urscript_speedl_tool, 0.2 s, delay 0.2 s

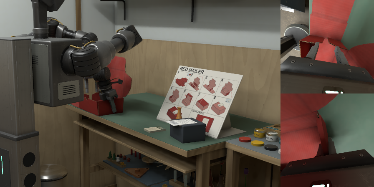R -143 507 2183, 27 95 18, 58 0 -82, 9. L -276 435 2359, 1 100 0, 83 -1 56, 52. Base. Camera 530, 0 19 98, 100 0 0

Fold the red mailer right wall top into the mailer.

speedl(in_tool([0.000, 0.000, 0.000, 0.00, 0.00, 0.00]), a=5) # right
rq_move(255) # right
speedl(in_tool([0.000, 0.000, 0.000, 0.00, 0.00, 0.00]), a=5) # left
rq_move(60) # left
set_base([0.000, 0.000, 0.00])
